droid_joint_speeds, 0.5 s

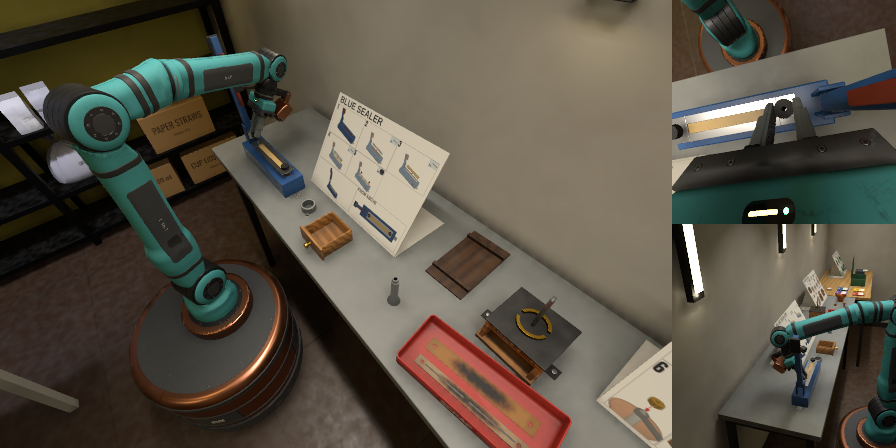R joints -4 -3 108 11 103 21, 507 72 123, -48 15 -86, 30 95 0, 24. Base. Camera -87 -796 710, 50 46 -74, 60 -80 -9

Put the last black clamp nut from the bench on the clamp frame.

[-0.02, 0.01, 0.00, -0.04, 0.01, -0.10, 1.00, 0.000, 0.000, 0.000]
